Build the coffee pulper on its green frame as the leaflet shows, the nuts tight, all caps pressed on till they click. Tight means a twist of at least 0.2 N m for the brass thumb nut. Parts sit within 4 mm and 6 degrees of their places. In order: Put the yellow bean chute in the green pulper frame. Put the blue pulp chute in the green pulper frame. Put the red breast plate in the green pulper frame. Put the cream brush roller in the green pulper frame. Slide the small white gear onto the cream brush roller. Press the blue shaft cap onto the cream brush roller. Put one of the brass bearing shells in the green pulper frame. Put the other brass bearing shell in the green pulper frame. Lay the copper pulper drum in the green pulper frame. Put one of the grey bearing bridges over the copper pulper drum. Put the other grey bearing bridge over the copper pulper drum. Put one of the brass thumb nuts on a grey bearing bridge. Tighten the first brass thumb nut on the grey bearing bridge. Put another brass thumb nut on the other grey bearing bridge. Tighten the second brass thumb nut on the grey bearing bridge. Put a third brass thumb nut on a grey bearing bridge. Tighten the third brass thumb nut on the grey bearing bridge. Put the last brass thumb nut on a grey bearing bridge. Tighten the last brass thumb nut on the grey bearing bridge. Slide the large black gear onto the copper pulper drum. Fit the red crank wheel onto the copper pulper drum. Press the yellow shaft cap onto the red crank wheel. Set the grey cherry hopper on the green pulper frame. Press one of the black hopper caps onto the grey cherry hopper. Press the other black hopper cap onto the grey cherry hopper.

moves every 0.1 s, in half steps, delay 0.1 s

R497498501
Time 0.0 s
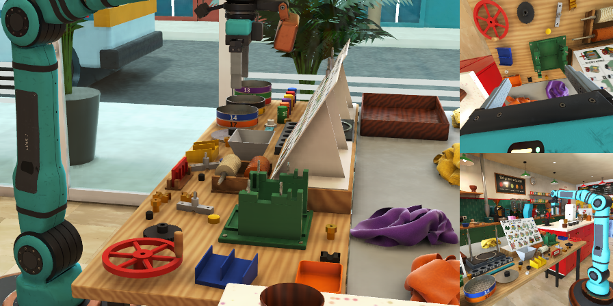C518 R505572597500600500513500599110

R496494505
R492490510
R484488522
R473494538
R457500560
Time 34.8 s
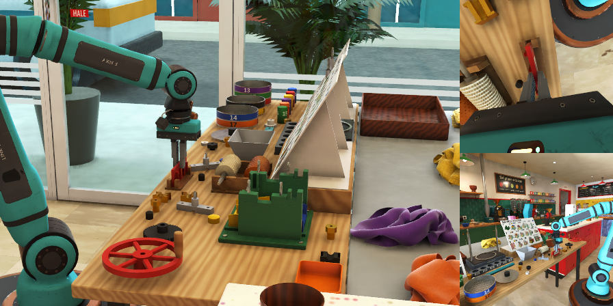C518 R465649688500600501402500522007

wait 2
R498476499
R498454499
R499442497
R502448494
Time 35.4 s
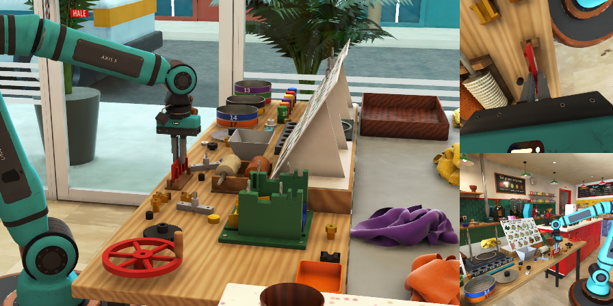C518 R465645688500600501402500522007

R510462482
R519472468
R530478447
R541476431500500500500
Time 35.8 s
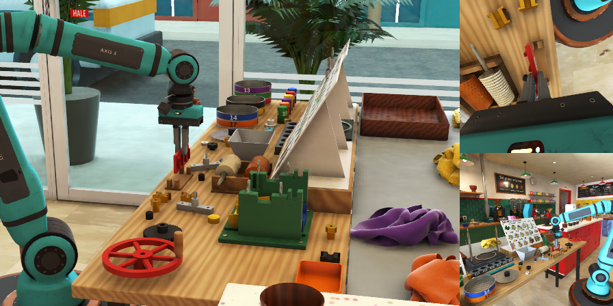C518 R468638684500600501402499522007

R553472414
R559472403
R564472395
R564470393498498499500
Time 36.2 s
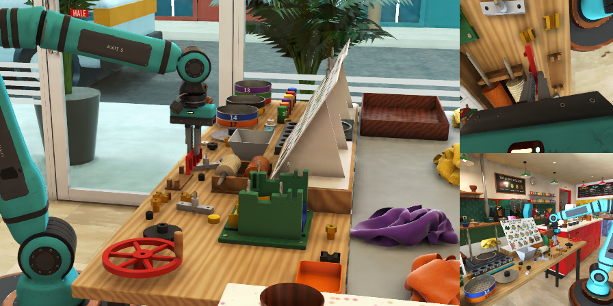C518 R478634668499600502402499522007

R565470391
R565472391
R565472391498498499500
R567472391
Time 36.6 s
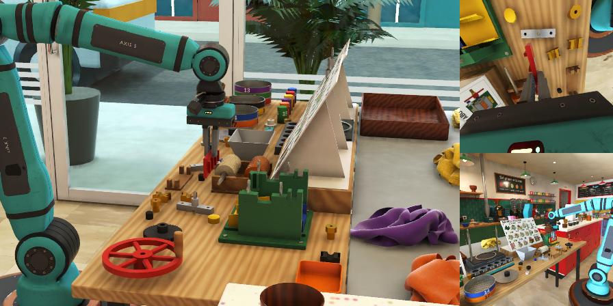C518 R490629649500600502402499521007

R567472391
R565472391
R565472391496498499500
R564472395
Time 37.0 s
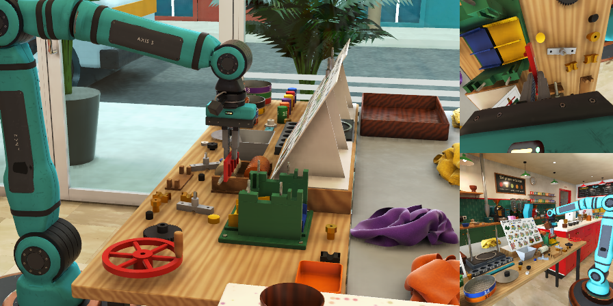C518 R502624629499600502402499520007

R554476410
R541482431
R524488459
hold
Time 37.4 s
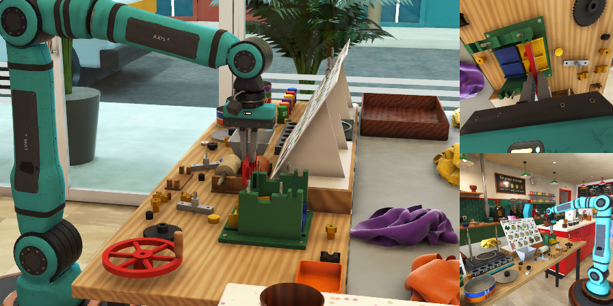C518 R511621613500600501402500519007

hold
hold
R497498501
hold
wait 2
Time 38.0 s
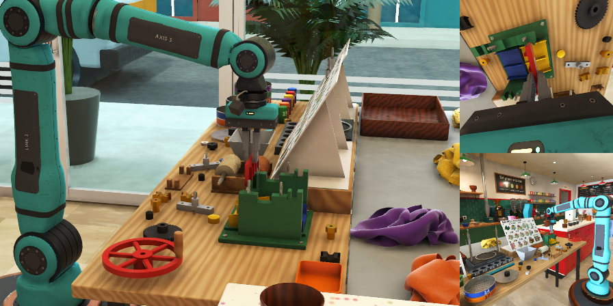C518 R512620612500600501402500519007

hold
R499498504502500501500
R501502504
R499508504502498501500
R499512502
R497514501
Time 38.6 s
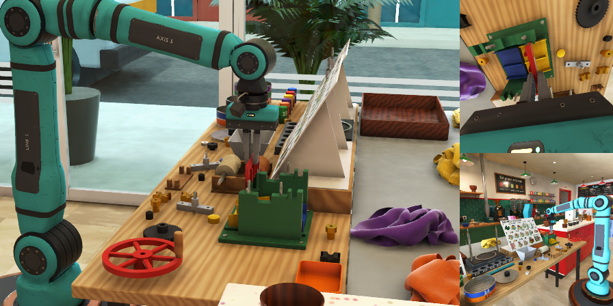C518 R512622613500600502402499519007

R497514501
hold
R497506501
hold
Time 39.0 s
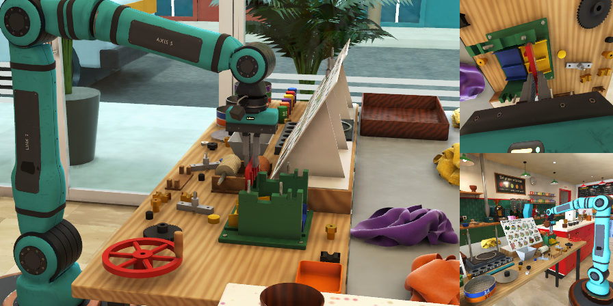C518 R512623613500600500402500518007

hold
R497502501
R498500499
R500498500
R502500501
hold
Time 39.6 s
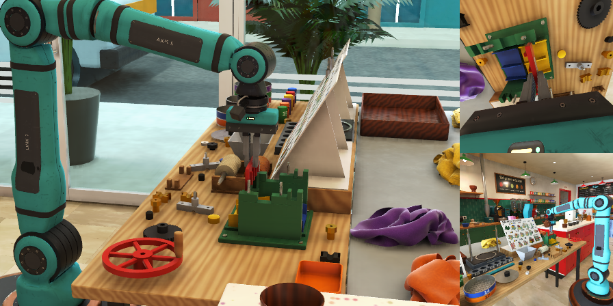C518 R512623613499600501402499518007

R497500501
R496500501
R491500501
R493500502
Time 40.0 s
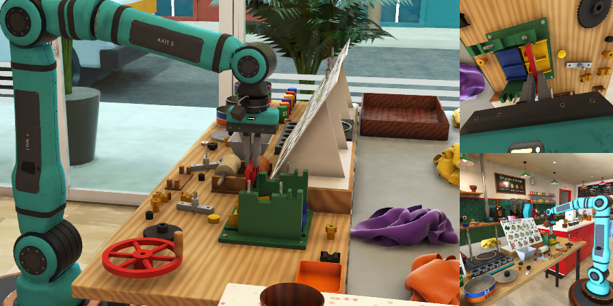C518 R512623613500600501402499518007

hold
R497502501
R500502500
R500502500
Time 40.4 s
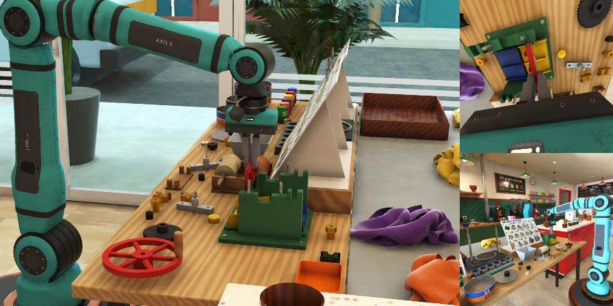C518 R512624613500600502402500519007

hold
hold
hold
R497512501
R497526501
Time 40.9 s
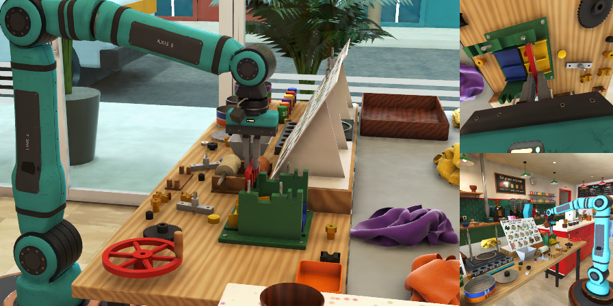C518 R512624613500600502402499518007

R497534501
R499530502
R497522501
R497516501
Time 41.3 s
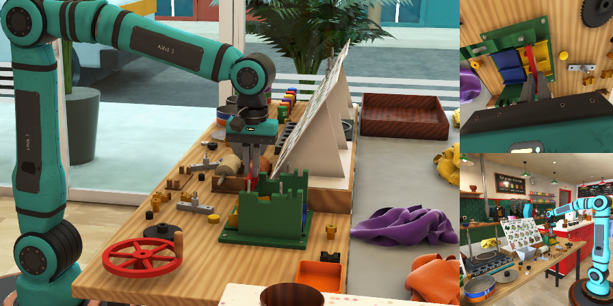C518 R512631613499600502402499518007

R498508499
hold
hold
R499500502500500500515
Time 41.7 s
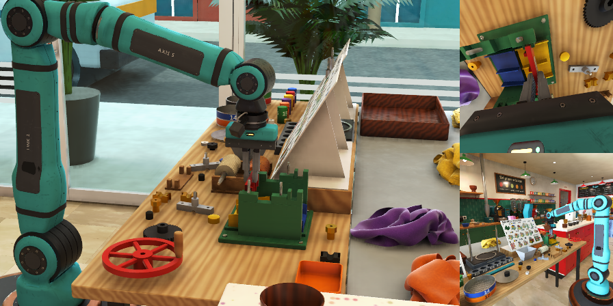C518 R512632613500600502402499519007

R499498502
hold
hold
hold
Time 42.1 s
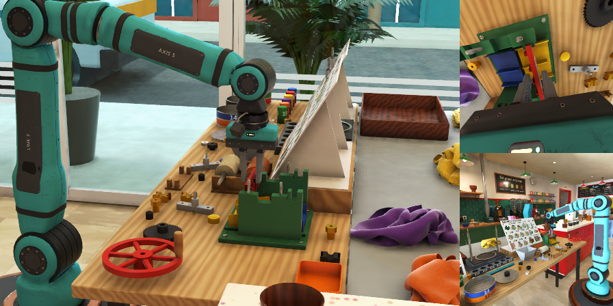C518 R512632613499600502402499519022

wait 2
R497476501
R497456501500502500500
R496448505501506498500
R496458513500512500540
